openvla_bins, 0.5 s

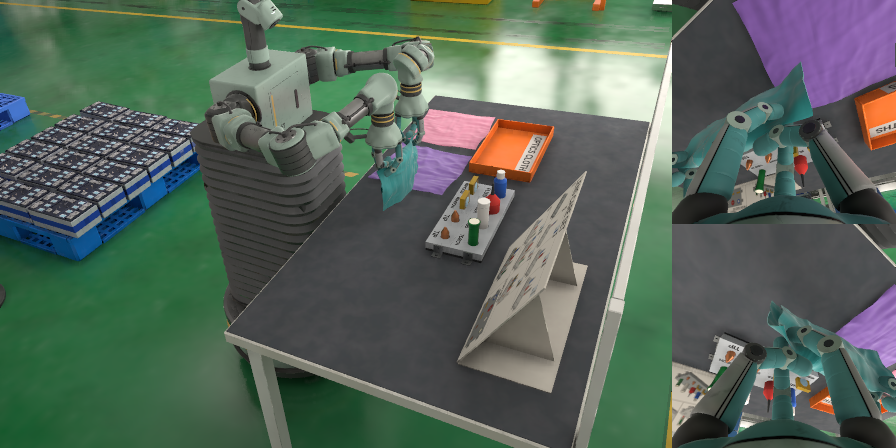R 134 -140 1618, 9 81 58, 46 -55 69, 10, tips 0 23 113, 10 6 147, -4 -2 143. L 223 -245 1752, 9 81 58, 46 -55 70, 12, tips 0 -26 110, 8 -4 146, -7 -1 146. Base. Camera 990, -9 -81 -58

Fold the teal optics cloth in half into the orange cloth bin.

128 128 128 128 128 128 1 128 128 128 128 128 128 128 128 128 128 128 128 128 128 128 1 128 128 127 128 128 128 128 128 128 136 243 130
